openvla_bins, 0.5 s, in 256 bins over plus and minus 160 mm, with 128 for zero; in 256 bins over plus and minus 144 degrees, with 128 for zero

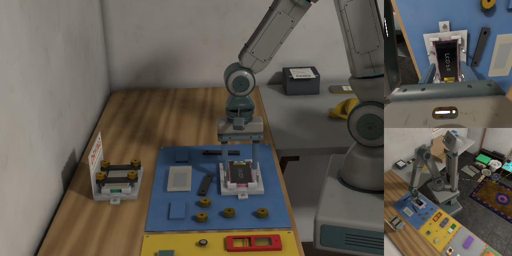R 122 91 1433, 4 93 37, -100 3 4, 62. Camera 1484, -5 -92 -38

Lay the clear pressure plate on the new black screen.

81 113 123 128 128 128 182
